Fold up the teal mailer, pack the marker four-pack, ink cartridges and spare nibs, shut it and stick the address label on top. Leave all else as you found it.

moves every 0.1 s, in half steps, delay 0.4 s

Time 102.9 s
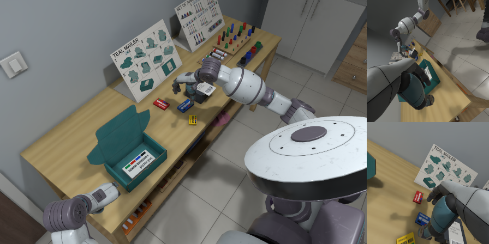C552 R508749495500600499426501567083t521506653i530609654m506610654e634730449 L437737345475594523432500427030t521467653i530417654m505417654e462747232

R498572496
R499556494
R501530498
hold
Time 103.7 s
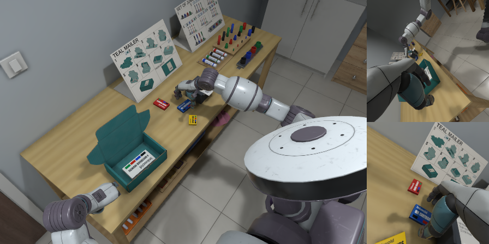C552 R510773502500600500426500567083t521506653i530609654m506610654e635737444 L436737346475594523432500427030t521467653i530417654m505417654e462747232

R500502500i500499500
R500508500t500505500i500496500m500498500
R500512500t500502500i500497500
R501512498m500499500
R501510498t500504500i500496500m500498500
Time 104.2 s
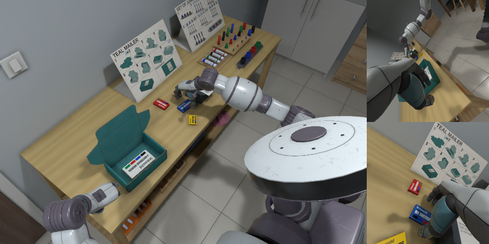C552 R509773502500600500426500567083t521506653i530609654m506610654e635737444 L436737345475594523432500427030t521467653i530417654m505417654e462747232

R500512500t500502500m500497500
R500512500t500504500i500496500m500495500
R500512500t500504500i500497500m500495500
R502512501i500497500m500495500
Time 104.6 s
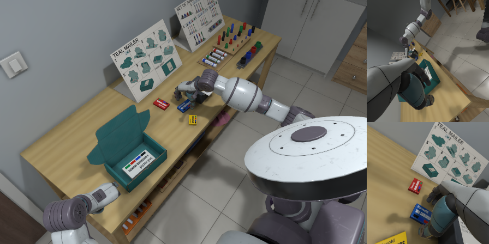C552 R510775502500600500426500567078t521509653i530606654m506608654e635738443 L437737346475594523432500427030t521467653i530417654m505417654e462747232

R502512501t500504500i500496500m500495500
R500512500t500504500m500496500
R500510500t500501500m500499500
Rt500506500i500495500m500498500
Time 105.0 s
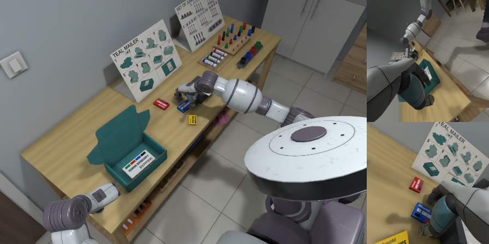C552 R509777502500600500426500567068t521514653i530601654m506603654e635738442 L437737345475594523432500427030t521467653i530417654m505417654e462747232

Rt500501500i500499500m500499500
Rt500504500i500498500m500498500
Rt500501500i500499500
Rt500504500i500495500m500495500
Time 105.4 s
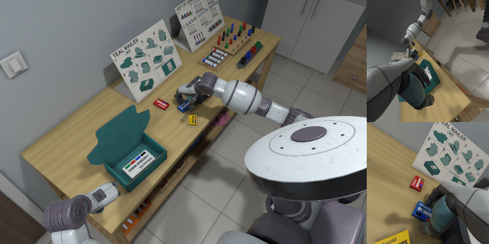C552 R510779502500600500426500567061t522517653i530598654m506599654e635739442 L437737345475594523432500427030t521467653i530417654m505417654e462747232

Rt500504500m500495500
Rt500505500i500495500m500495500
Rt500504500i500496500m500495500
Rt500499500i500501500m500495500
Rt500503499i500499500m500499500
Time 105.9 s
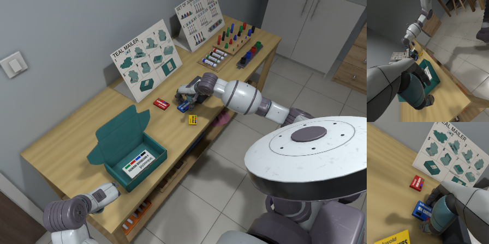C552 R510779502500600500426500567052t522522654i530593654m506595654e635739442 L437737345475594523432500427030t521467653i530417654m505417654e462747232

Rt500509498i500495499m500499499
Rt501515498i500491499m500498499
Rt501515498m500496499
Ri500490499m500495499
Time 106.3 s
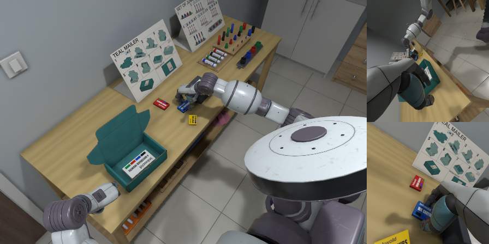C552 R510779502500600500426500567048t522523654i530591655m506590655e635739442 L437737345475594523432500427030t521467653i530417654m505417654e462747232

Ri500490498m500494498
hold
hold
R500476500
R500448500
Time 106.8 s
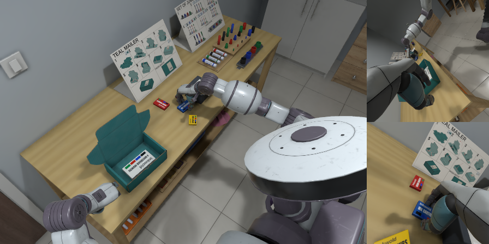C552 R510779502500600500426500567045t522526653i530590655m506591655e636739442 L437737345475594523432500427030t521467653i530417654m505417654e462747232

R500420500
R499408494
R497404482
R496414460
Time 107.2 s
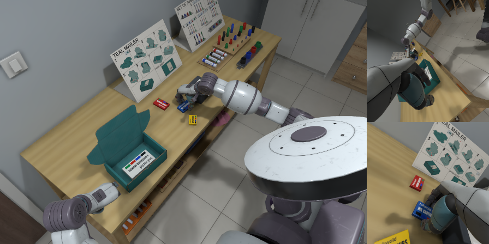C552 R510778502500600500426500567045t522525653i530590655m506590654e636739442 L437737346475594523432500427030t521467653i530417654m505417654e462747232

R493440423
R491466392
R490484374
R488490371e497518489
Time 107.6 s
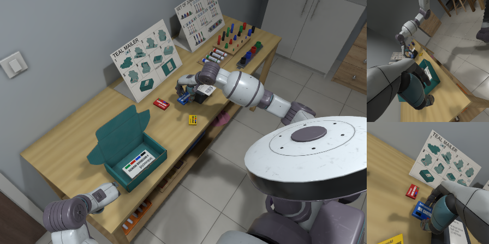C552 R509758500499600500426499567045t522525653i530590655m506590654e635732447 L437737346475594523432500427030t521467653i530417654m505417654e462747232

R483496370e484524488
R478498372e468530487
R467496374e448538485
R456494377e428542484
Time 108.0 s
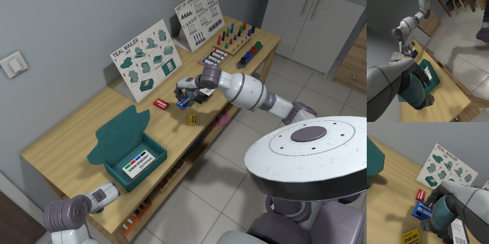C552 R508750477499600501426499567045t522525653i530589655m506590654e636735445 L437737345475594523432500427030t521467653i530417654m505417654e462747232

R443494383498500499500e407544483
R434494389e392542481
R422494398e380540478
R413494405e372534475
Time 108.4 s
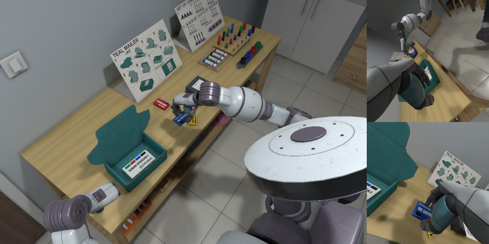C552 R503749451499600501426499567044t522525653i530589655m506590654e627742442 L437737346475594523432500427030t521467653i530417654m505417654e462747232

R408494409498500499500e371528470
R407496415e375520466
R410504440e397512470
R417516470e423506476
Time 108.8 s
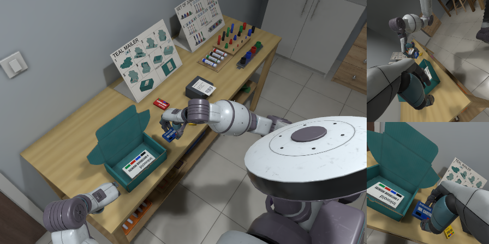C552 R492748430500600501426499568044t522525653i530589655m506590654e610749438 L437737346475594523432500427030t521467653i530417654m505417654e462747232

R438522502e458502488
R460520523
R483514520
hold
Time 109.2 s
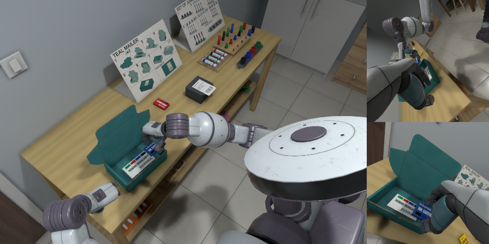C552 R473747413501600500426500568044t522525653i530589655m506590654e584753431 L436737345475594523432500427030t521467653i530417654m505417654e462747232

hold
hold
R497522505499498502500
R495544509
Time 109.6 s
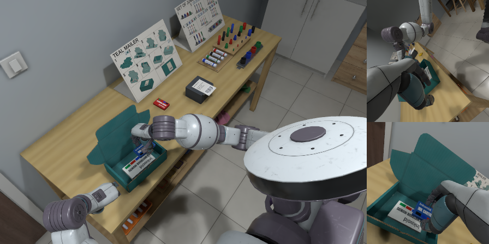C552 R463751414501600500426501567044t522525653i530589655m506590654e578753429 L436737346475594523432500427030t521467653i530417654m505417654e462747232

R494562510500498500500
R492568509t501515497m500496499
R494566506e527512491
R498558503e526510492
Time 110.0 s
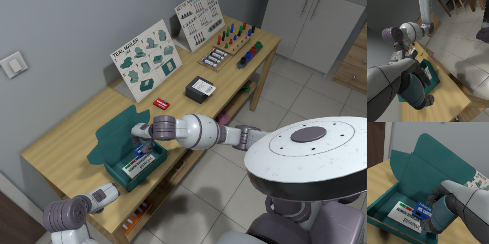C552 R463754415500600500426500567044t522525653i530589655m506590654e581754429 L436737345475594523432500427030t521467653i530417654m505417654e462747232

R500544500
R503536499t501511499i499493499m500497500
R500518500t500504500i500498500m500499500
Rt500499500i500501500m500500499
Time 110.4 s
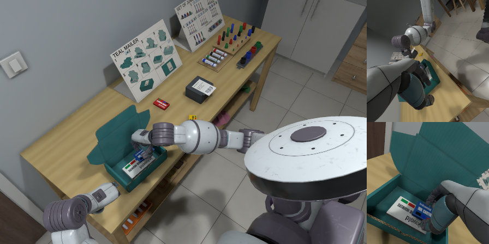C552 R461766416501600500425501566044t522525653i530590655m506590654e584757427 L437737345475594523432500427030t521467653i530417654m505417654e462747232

Rm500501500
Ri500501500m500501500
Rt500500499i500501500m500501500
Rt500498500i500503500m500503500
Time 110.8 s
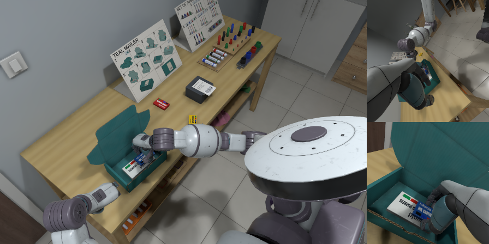C552 R461774416500600500425500566046t521524654i530590655m506591654e587758426 L437737346475594523432500427030t521467653i530417654m505417654e462747232

Rt500493500i500507500m500506500
Rt500494500i500506500
Rt500497500
Ri500501500
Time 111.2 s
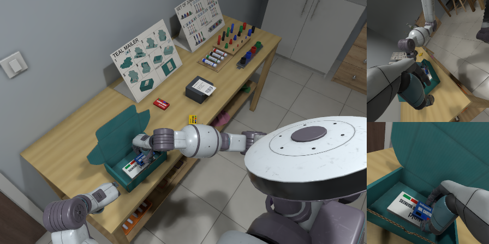C552 R461774416500600500425500566050t521522653i530593655m506593654e587758426 L437737345475594523432500427030t521467653i530417654m505417654e462747232

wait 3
R500474500
R501446498
R512420488
R528414482t500499500i500501500m500502500e483480520
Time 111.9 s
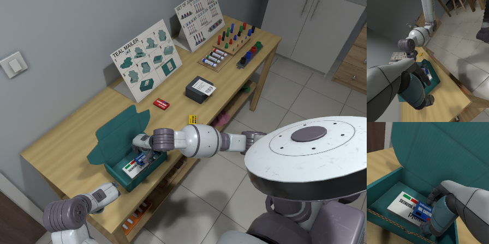C552 R461774416500600500425500566060t521517653i530598655m506598654e587758426 L437737345475594523432500427030t521467653i530417654m505417654e462747232

R549418497500492500500t500495500i500505500m500505500
R566432526501484498500t500493500i500507500m500507500
R581460564499476497500
R586482590498470499500
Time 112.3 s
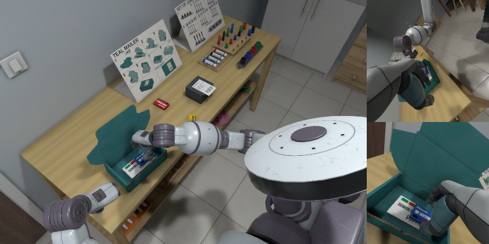C552 R463762415500600500425500566060t521518653i530598655m506598654e584756428 L436737346475594523432500427030t521467653i530417654m505417654e462747232

R589494604498468499500
R588494605500468500500
R586494604500468500500
R586494604498468499500
